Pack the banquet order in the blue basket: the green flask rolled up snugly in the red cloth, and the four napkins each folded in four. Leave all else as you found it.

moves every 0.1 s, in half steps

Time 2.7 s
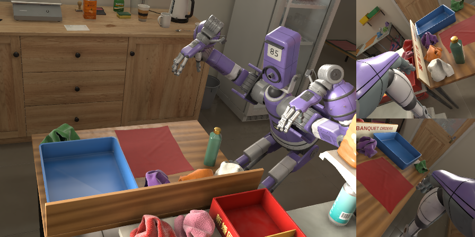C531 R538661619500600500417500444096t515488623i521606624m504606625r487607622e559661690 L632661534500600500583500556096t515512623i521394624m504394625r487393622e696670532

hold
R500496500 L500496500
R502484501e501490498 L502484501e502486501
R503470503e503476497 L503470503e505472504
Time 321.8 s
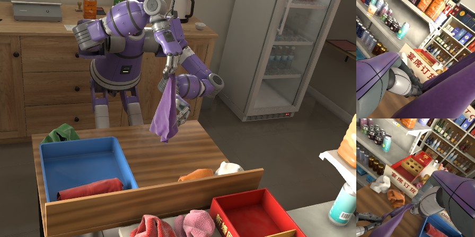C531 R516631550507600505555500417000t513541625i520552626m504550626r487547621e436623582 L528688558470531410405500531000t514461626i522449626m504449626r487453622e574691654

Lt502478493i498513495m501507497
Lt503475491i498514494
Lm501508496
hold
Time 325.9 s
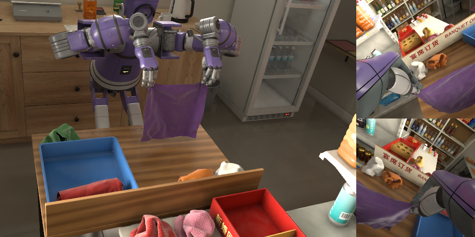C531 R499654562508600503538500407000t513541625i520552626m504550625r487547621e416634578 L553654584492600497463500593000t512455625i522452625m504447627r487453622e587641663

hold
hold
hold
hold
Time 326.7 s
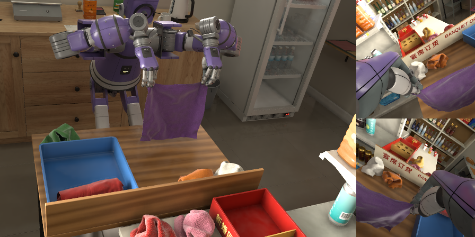C531 R499654562508600503538500407000t513541625i520552626m504550625r487547621e416634578 L553654584492600497463500593000t512455625i522452625m504447627r487453622e587641663

R500502500
hold
hold
hold
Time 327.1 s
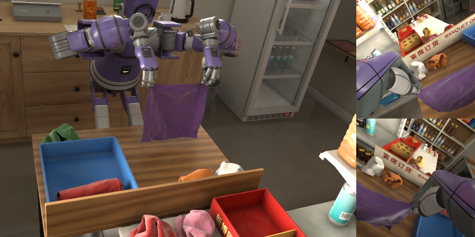C531 R499654562508600503538500407000t513541625i520552626m504550625r487547621e416635578 L553654584492600497463500593000t512455625i522452625m504447627r487453622e587641663

hold
hold
R501516498 L501516498
R500532497 L503532497
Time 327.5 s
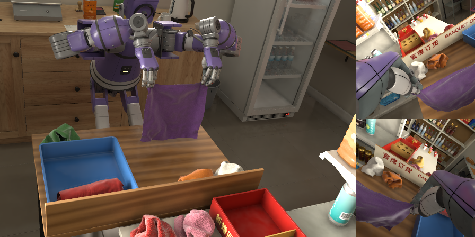C531 R499655562508600503538500407000t513541625i520552626m504550625r487547621e415635578 L553655584492600497463500593000t512455625i522452625m504447627r487453622e588641663

R501540496 L504540495
R501538493 L504538495
R502534491 L504534493
R504530490 L505530491
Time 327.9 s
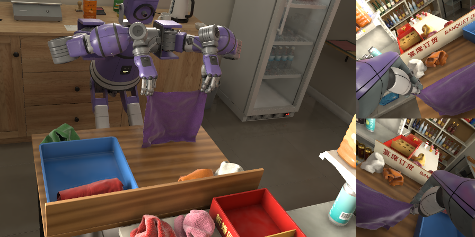C531 R500663561508600503538500407000t513541625i520552626m504550625r487547621e414640577 L554663583492600497462500593000t512455625i522452625m504447627r487453622e589645664

R506524487 L506524487
R509522481 L509522481
R510516477 L510518477
R511516472 L511516472e496500489
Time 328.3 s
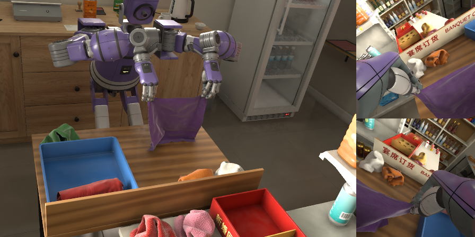C531 R501667557508600503538500407000t513541625i520552626m504550625r487547621e415642577 L555667579491600497463500593000t512455625i522452625m504447627r487453622e588647663

R511518472 L511516472
R511520472 L511518472498500499500
R512522471497500500500e507506498 L511524472
R512524471 L512526471497500497500
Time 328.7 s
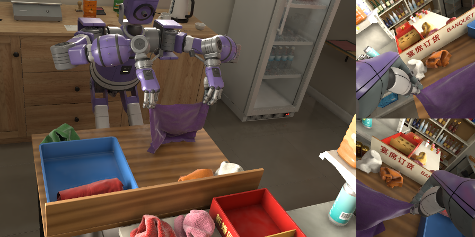C531 R503671551508600503538500407000t513541625i520552626m504550625r487547621e417644576 L558671573492600497463500593000t512455625i522452625m504447627r487453622e587648660

R512526471496500499500 L512526471
R512528471496500499500 L512528471497500497500
R512530471494500500500 L513530469495500496500
R513532469 L512532468
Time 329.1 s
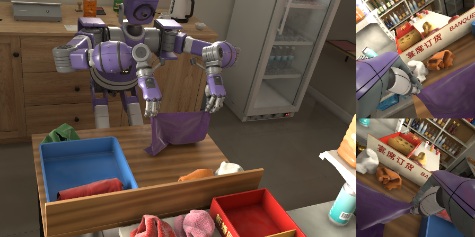C531 R506677545508600500538497407000t513541625i520552626m504550625r487547621e419647576 L560677567494600494463503593000t512455625i522452625m504447627r487453622e587651658

R515534468497502500500 L512534468497500497500
R513534466496502499500 L513534466497500497500
R512536465496500499500 L513536466497500497500
R515538465496500499500 L513536466497500497500
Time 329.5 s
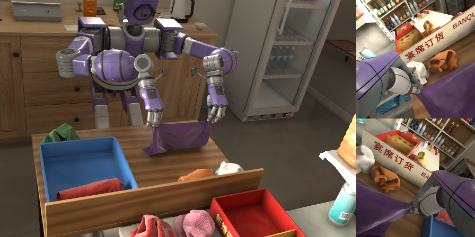C531 R509684538508600498537495407000t513541625i520552626m504550625r487547621e422651575 L563684560495600493463505593000t512455625i522452625m504447627r487453622e585654654

R515540465496500499500 L515540465497500497500
R515542465494500500500e517514499 L516542463497500497500e489512480
R514542462 L516544461497500497500e489512482
R515540465497500500500 L515538465495500496500
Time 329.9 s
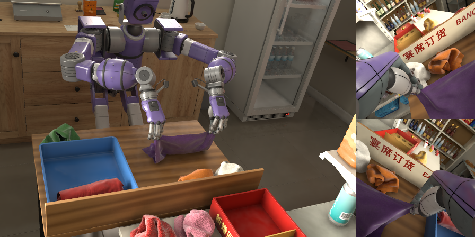C531 R511692532508600495537493408000t513541625i520552626m504549625r487547621e425654575 L566692553497600492463507593000t512455625i522452625m504447627r487453622e583657650

R510528477 L510528477
hold
R500498500498500499500
hold
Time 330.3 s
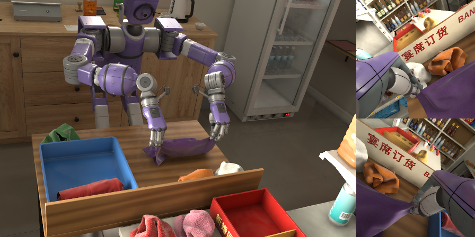C531 R513696528508600494537492408000t513541625i520552626m504549625r487547621e427656575 L567696549498599490463509593000t512455625i522452625m504447627r487453622e582659649

hold
hold
hold
R499500502 L497498503
R494496516496500499500 L493498518497500497500
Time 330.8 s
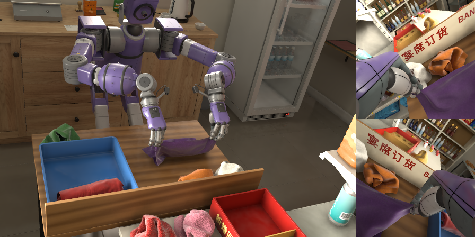C531 R513696528508599494537491408000t513541625i520552626m504549625r487547621e427656575 L567696549498599490463509592000t512455625i522452625m504447627r487453622e582659649

R489492531493500499500 L487496534493498496500
R486490538491500498500 L486496544493498496500
R484492539491500498500 L485496545493500496500
R486496538491500498500 L486500541493500496500
